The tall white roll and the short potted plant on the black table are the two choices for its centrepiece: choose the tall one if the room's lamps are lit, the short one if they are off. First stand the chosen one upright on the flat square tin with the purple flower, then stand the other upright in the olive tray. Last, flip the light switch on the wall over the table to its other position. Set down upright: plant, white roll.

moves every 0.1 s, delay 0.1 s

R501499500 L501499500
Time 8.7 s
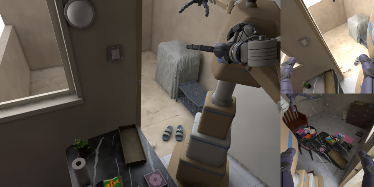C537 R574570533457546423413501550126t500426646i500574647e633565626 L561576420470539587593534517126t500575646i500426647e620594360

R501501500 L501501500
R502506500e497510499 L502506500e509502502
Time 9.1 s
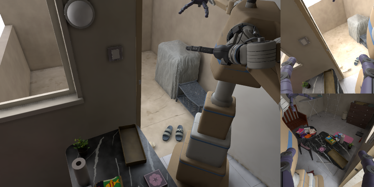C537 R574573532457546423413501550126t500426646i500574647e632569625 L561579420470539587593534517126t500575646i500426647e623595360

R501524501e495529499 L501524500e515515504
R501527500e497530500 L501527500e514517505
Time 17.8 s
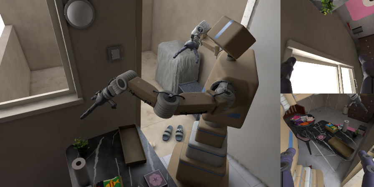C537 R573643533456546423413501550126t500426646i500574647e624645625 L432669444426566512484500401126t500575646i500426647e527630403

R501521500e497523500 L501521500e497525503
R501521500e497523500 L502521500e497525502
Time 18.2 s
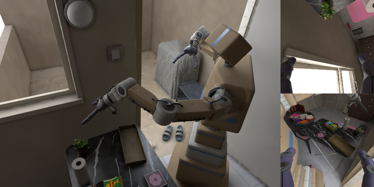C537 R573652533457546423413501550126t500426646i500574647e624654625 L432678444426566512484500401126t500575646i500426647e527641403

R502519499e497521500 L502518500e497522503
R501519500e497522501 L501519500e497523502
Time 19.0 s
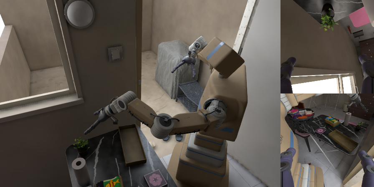C537 R573671533456546423413501550126t500426646i500574647e622673626 L432697444426566511485500401126t500575646i500426647e525662402

R502521500e500521502 L501520500e497525502
R501521500500500499500e502520503 L501520500e497525502
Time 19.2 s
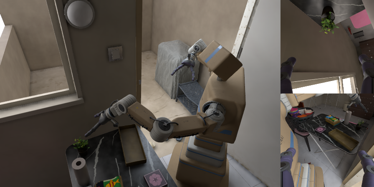C537 R573675533457546423413501550126t500426646i500574647e622676626 L432701444426566512484500401126t500575646i500426647e525665402

R500523500e501522503 L502521500e496526502
R499525501499500499500e499526502 L502523500e496528501
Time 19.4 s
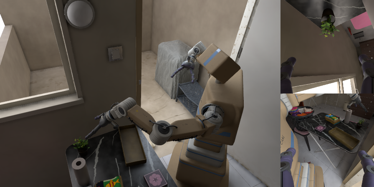C537 R573681533457547423413502550126t500426646i500574647e622682627 L432706444426566511485500401126t500575646i500426647e524672401

R498526501499500499500e497528501 L501522500e496527501
R498524501499500498500e497526501 L501520500e496525502
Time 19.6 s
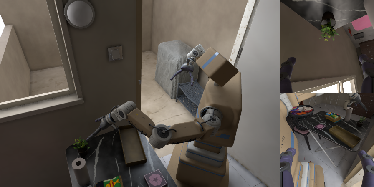C537 R573686533457546423413503550126t500426646i500574647e622687627 L432711444426566512485500401126t500575646i500426647e524678401

R498525501e496526501 L501520500e496525502
R498527502499500498500e496529501 L502521500e496526501
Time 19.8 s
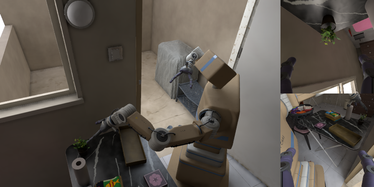C537 R572690533458547422413504550126t500426646i500574647e622690627 L432715444426566511485500401126t500575646i500426647e523681401

R498527502499500498500e496530501 L502522500e496527501
R497526502499500498500e495528501 L502521499e496527502
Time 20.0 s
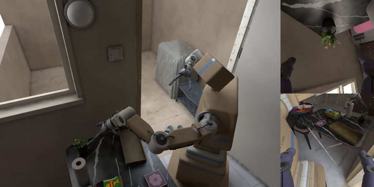C537 R571698534459547422413506550126t500426646i500574647e621699628 L432721444426566512485500401126t500575646i500426647e522689401

R497524501499500498500e495526501 L501518500e496526502
R498523501e494525501 L501517500e496525503
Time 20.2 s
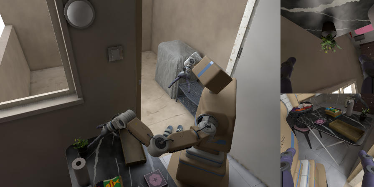C537 R570703534459547422414508550126t500426646i500574647e620704628 L432725444426566511485500401126t500575646i500426647e522694400

R499518501499500499500e494521501 L501513500e496522503
R500514501500500499500e495516501 L501509500e496517503
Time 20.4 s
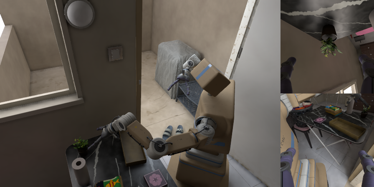C537 R570708534460547421414509550126t500426646i500574647e619708628 L432729444426566512484500401126t500575646i500426647e521699400

R500510500500500499500e497512500 L502506500e496513503
R500506500 L502502500e498508503
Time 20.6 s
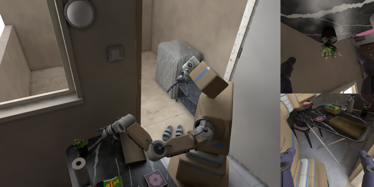C537 R570711534460547421414510550126t500426646i500574647e618711628 L432731444426566512484500401126t500575646i500426647e521702401

hold
hold
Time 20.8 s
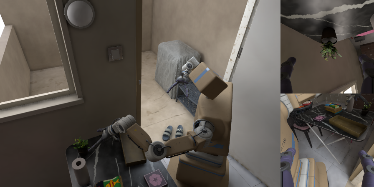C537 R569712534460547421414510550126t500426646i500574647e618711628 L433731443426566512484500401126t500575646i500426647e521702401

hold
hold
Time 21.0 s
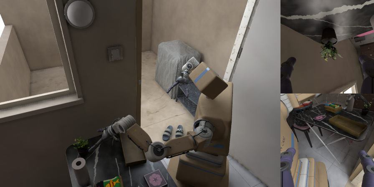C537 R569712534460547421414510550126t500426646i500574647e618711628 L433731444426566512484500401126t500575646i500426647e521702401

hold
L488514501t500492500i500508500
L475529502t500488500i500512500
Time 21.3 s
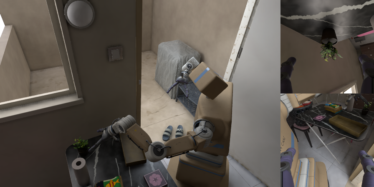C537 R569712534460547421414510550126t500426646i500574647e618711628 L432732444426566512484500401126t500574646i500426647e520703402

L469539503t500489500i500512500
L470538503500499501500t500491500i500511500
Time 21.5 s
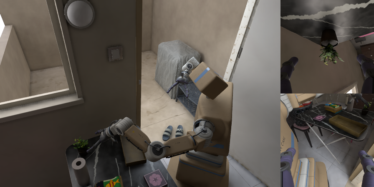C537 R569712535460547421414510550126t500426646i500574647e618711628 L426739444426567512484500401113t500565646i500435647e519706405

L471537503t500493500i500511500
L473534503i500511500
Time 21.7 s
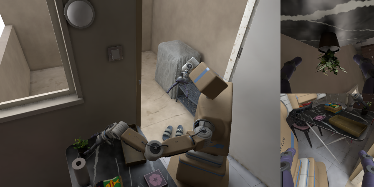C537 R569712534460547421414510550126t500426646i500574647e618711628 L419748445426567511485500401103t500560646i500441647e517709410

L479527503t500495500i500511500
L485518502t500494500i500511500
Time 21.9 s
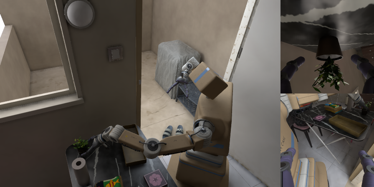C537 R569712534460547421414510550126t500426646i500574647e618711628 L414755446426567511485500401092t500557646i500448647e516711416

L493509501t500493500i500511500
L499502500t500492500i500511500
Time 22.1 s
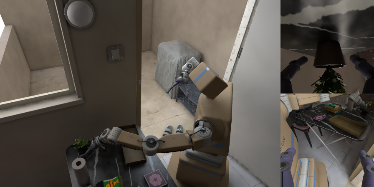C537 R569712534460547421414510550126t500426646i500574647e618711628 L411758446426566511485500401082t500553646i500454647e515711420

Lt500492500i500512500
Lt500492500i500505500
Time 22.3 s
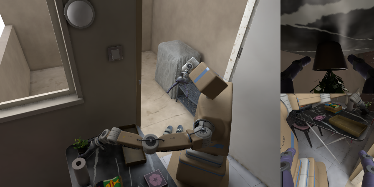C537 R569712534460547421414510550126t500426646i500574647e618711628 L410758446426566511485500401071t500548646i500460647e515711420

Lt500492500i500505500
Lt500492500i500503500
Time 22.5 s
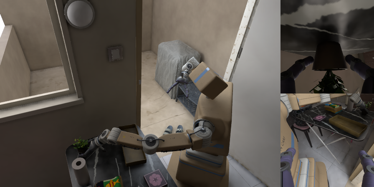C537 R569712534460547421414510550126t500426646i500574647e618711628 L410758446426566511485500401062t500543646i500465647e515711420

Lt500500499
Lt500498499i500508498
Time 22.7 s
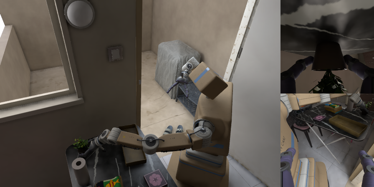C537 R569712534460547421414510550126t500426646i500574647e618711628 L410758446426566511485500401058t500541647i500465647e515711420

Lt500494499i500514497
Lt500490499i500515497
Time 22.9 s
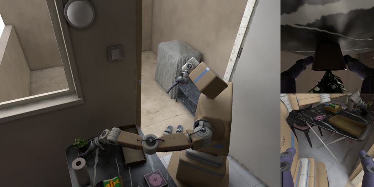C537 R569712535460547421414510550126t500426646i500574647e618711628 L410758446426566511485500401058t500541646i500466647e515711420

L502498500
Lt500488499i500515497
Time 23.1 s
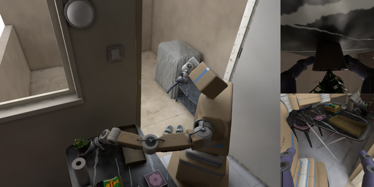C537 R569712534460547421414510550126t500426646i500574647e618711628 L410758446426566511485500401056t500541646i500468646e515711420

hold
hold
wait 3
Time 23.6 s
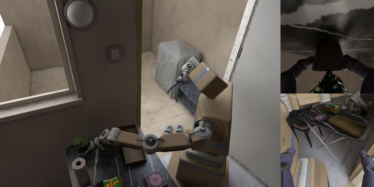C537 R569712534460547421414510550126t500426646i500574647e618711628 L410758446426566511485500401055t500540646i500468646e515711420

hold
L503485500
L505471499500501500500
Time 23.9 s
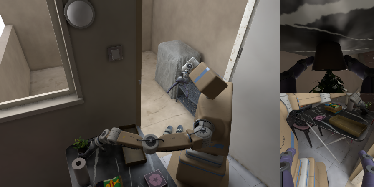C537 R569712534460547421414510550126t500426646i500574647e618711628 L410757446426566511485500401055t500540646i500468646e515711420

L514458494500504500500
L524455489500507500500
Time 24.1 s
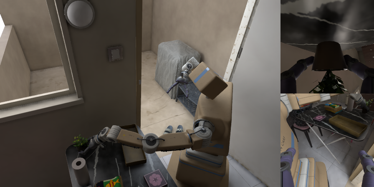C537 R569712535460547421414510550126t500426646i500574647e618711628 L412749445426566513483500401055t500540646i500468646e516707416

L535458482500509500500
L544465479500510500500
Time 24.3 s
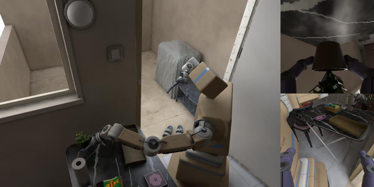C537 R569712534460547421414510550126t500426646i500574647e618711628 L418740442426566517477500403055t500540646i500468646e518705407

L549473476500510500500
L550478476500510499500
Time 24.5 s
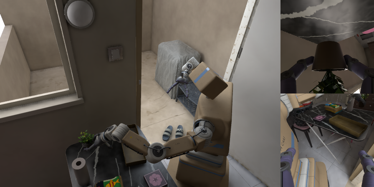C537 R569712534460547421414510550126t500426646i500574647e618711628 L428735438427565522471499404055t500540646i500468646e523705396

L552481475500510499500
L553484475500510499500
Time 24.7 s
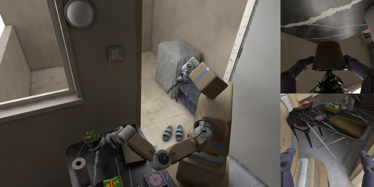C537 R569712534460547421414510550126t500426646i500574647e618711628 L438731433429565526465499406055t500540646i500468646e529705386

L553487476500509499500
L554489476500509499500
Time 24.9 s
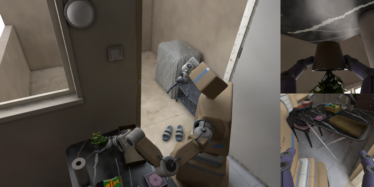C537 R569712534460547421414510550126t500426646i500574647e618711628 L449728428431565531459499409055t500540646i500468646e536705378

L555492476500510499500
L555494476501510499500
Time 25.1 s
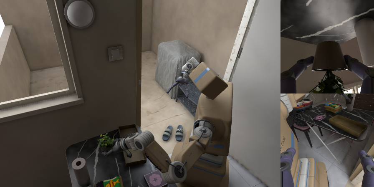C537 R569712534460547421414510550126t500426646i500574647e618711628 L460727423433565535453499411055t500540646i500468646e545705370

L554497477501510499500
L554500478500510499500e553498474
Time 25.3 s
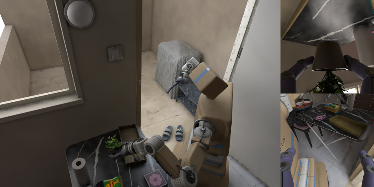C537 R569712534460547421414510550126t500426646i500574647e618711628 L471726418435565539448500415055t500540646i500468646e555704364

L556504478500510499500e556502479
L555507478500510499500e557505484
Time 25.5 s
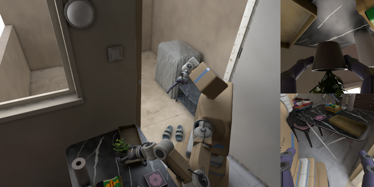C537 R569712534460547421414510550126t500426646i500574647e618711628 L479727414437566542444499417055t500540646i500468646e562703361

L554509479500510499500e557506489
L554512480500510499500e555508495
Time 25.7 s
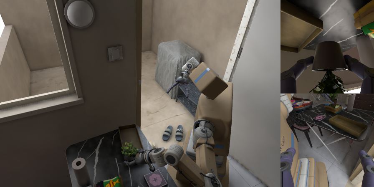C537 R569712534460547421414510550126t500426646i500574647e618711628 L493729409441566547437499422055t500540646i500468646e580705357

L553515480500510499500e555510498
L553518480500510500500e555511503
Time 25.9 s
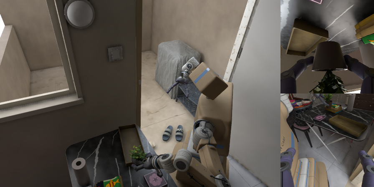C537 R569712534460547421414510550126t500426646i500574647e618711628 L504733405444566551432499426055t500540646i500468646e592707356

L550523482500510500500e549512507
L546527484500510499500
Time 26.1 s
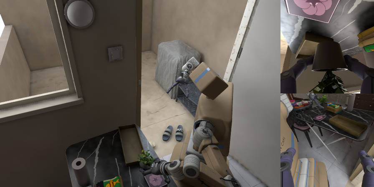C537 R569712534460547421414510550126t500426646i500574647e618711628 L514737401447566554428499431055t500540646i500468646e603710358

L534527488500508499500
L521524492500506499500
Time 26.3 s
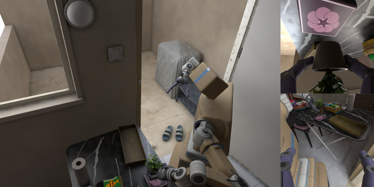C537 R569712534460547421414510550126t500426646i500574647e618711628 L522743398451566557424500435055t500540646i500468646e610712360

L510515496
hold
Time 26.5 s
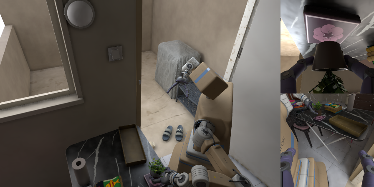C537 R569712534460547421414510550126t500426646i500574647e618711628 L524747397453566559422500437055t500540646i500468646e612712361

hold
hold
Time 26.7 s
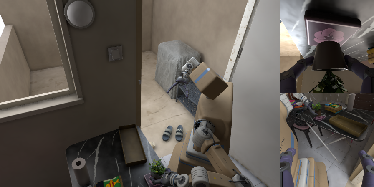C537 R569712534460547421414510550126t500426646i500574647e618711628 L524748397453566559422500437055t500540646i500468646e612712361

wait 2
L500498501
hold
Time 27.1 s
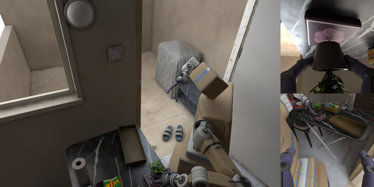C537 R569712534460547421414510550126t500426646i500574647e618711628 L524748397453566559422500437055t500540646i500468646e612712360

hold
hold
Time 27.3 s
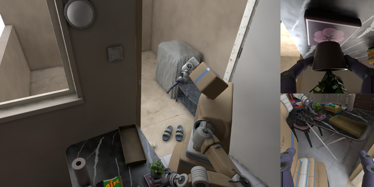C537 R569712534460547421414510550126t500426646i500574647e618711628 L524747397453566559422500437055t500540646i500468646e611712360

L500505501
L500511502500500501500
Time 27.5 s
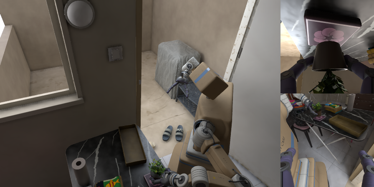C537 R569712534460547421414510550126t500426646i500574647e618711628 L524748397453566559422500437055t500540646i500468646e611712360

L501512502
L501508501
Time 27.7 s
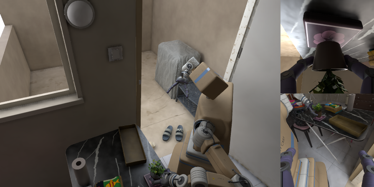C537 R569712534460547421414510550126t500426646i500574647e618711628 L524751398453566559422500437055t500540646i500468646e612714361

L501505500
L501502499
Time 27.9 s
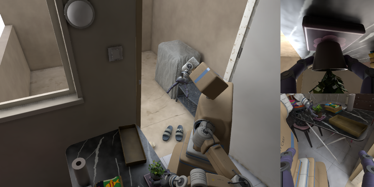C537 R569712534460547421414510550126t500426646i500574647e618711628 L524753398453566559422500437055t500540646i500468646e612714361

L501500500
L501500500
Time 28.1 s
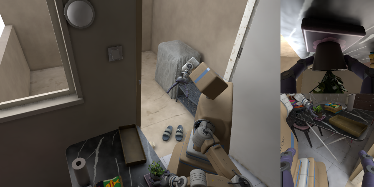C537 R569712534460547421414510550126t500426646i500574647e618711628 L524753398452566559422499437055t500540646i500468646e612714361

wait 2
L501498500
hold
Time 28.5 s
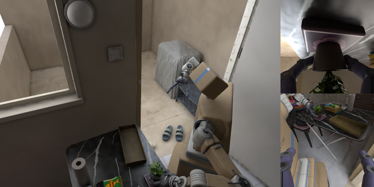C537 R569712534460547421414510550126t500426646i500574647e618711628 L524753398452566559422500437055t500540646i500468646e612714361

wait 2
L501499500t500493499i500510498
L501500500500501500500t500499500i500502500
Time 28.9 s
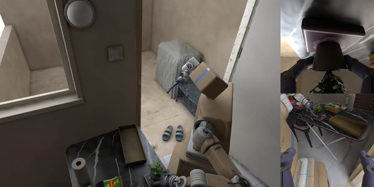C537 R569712534460547421414510550126t500426646i500574647e618711628 L524753398453566559422500437055t500540646i500468646e612714361

L502499500t500502500i500498500
Lt500504500i500496500
